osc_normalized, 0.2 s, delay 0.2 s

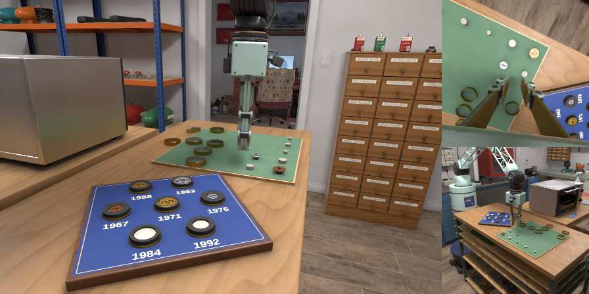R 989 -90 942, -3 1 -100, -96 -26 3, 36. Base. Camera 291 -255 1155, 90 29 -31, 32 -95 2

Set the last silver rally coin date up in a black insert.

[0.073, -0.034, -0.027, -0.007, 0.004, 0.067, 0.59, 0.000, 0.000, 0.000]
